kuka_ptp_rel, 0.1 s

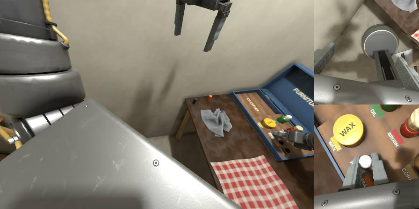R joints 94 54 -116 95 -38 -9 -74, 623 -373 58, 47 19 -86, 38 -93 0, 19. L joints 154 15 -121 100 -70 58 148, 439 150 452, 0 0 -100, -34 -94 0, 110. Torso joints 705. Head 35 55. Camera 109 41 590, 47 33 -82, 57 -82 0

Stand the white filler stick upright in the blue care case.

R: PTP_REL {A1 0.02, A2 0.04, A3 0.00, A4 0.06, A5 0.00, A6 -0.03, A7 0.00}
R: GRIP(34.0)
L: PTP_REL {A1 0.03, A2 0.02, A3 0.04, A4 0.05, A5 -0.01, A6 0.00, A7 0.05}
